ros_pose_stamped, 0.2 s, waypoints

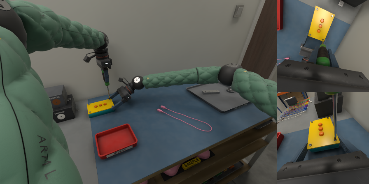R 912 23 32, 14 87 -47, 99 -16 0, 100. L 949 20 183, 1 1 -100, 100 -3 1, 29. Base. Camera 267 210 487, 74 -44 -51, -53 -85 -4
right_pose: {position: {x: 0.9119, y: 0.0225, z: 0.0324}, orientation: {x: -0.655, y: -0.554, z: -0.391, w: 0.334}}
right_gripper: {position: 0.0997}
left_pose: {position: {x: 0.9488, y: 0.0203, z: 0.1828}, orientation: {x: -0.716, y: -0.698, z: -0.007, w: 0.001}}
left_gripper: {position: 0.0290}
base: {forward: 0.0000, left: 0.0000, turn_left: 0.000}

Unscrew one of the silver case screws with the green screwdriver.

right_pose: {position: {x: 0.9128, y: 0.0236, z: 0.0320}, orientation: {x: -0.654, y: -0.554, z: -0.392, w: 0.335}}
right_gripper: {position: 0.0876}
left_pose: {position: {x: 0.9524, y: 0.0243, z: 0.1856}, orientation: {x: -0.855, y: -0.519, z: 0.003, w: 0.001}}
left_gripper: {position: 0.0105}
